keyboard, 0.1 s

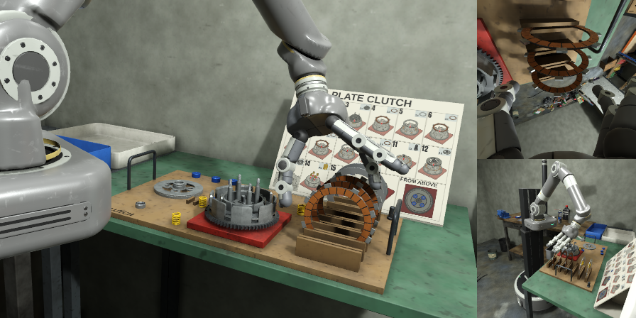R 176 230 726, 18 85 -49, 83 -40 -39, 143, tips 0 -84 176, 30 125 157, 0 82 178, -30 123 159. Camera 360, 2 25 97, 100 -7 0

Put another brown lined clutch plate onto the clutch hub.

> d2 f3 s2
